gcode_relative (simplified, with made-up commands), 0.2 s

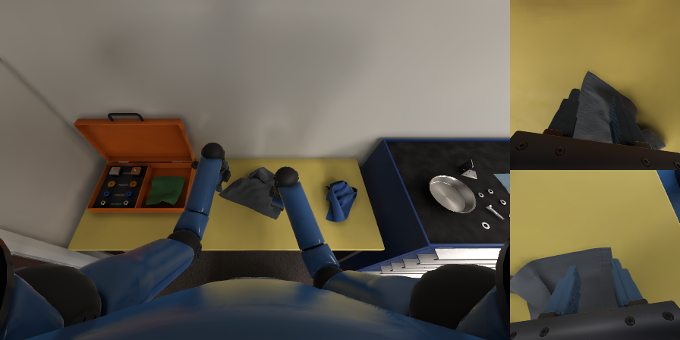R 441 -101 82, 0 0 -100, -90 44 0, 44. L 540 144 81, -1 0 -100, 94 -34 -1, 42. Base. Head 0 57. Camera 100 0 887, 54 0 -84, 0 -100 0

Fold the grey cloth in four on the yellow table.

T1 G91 G1 X2.4 Y6.8 Z-3.1 A-0.2 B0.1 C0.8 S43.6
T2 G91 G1 X3.4 Y-8.0 Z-3.0 A0.1 B-0.3 C-3.0 S42.3
